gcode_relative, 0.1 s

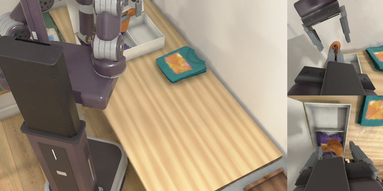R 502 -155 251, 0 0 -100, -60 -80 0, 90. L 473 -132 228, 81 -59 0, -51 -70 -50, 9. Base. Camera -839 -555 1313, 61 16 -78, 25 -97 0

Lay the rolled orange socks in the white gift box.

T1 G91 G1 X-0.1 Y0.0 Z2.1
T2 G91 G1 X0.0 Y0.0 Z0.0 A3.0 B-2.3 C-0.1 S4.9
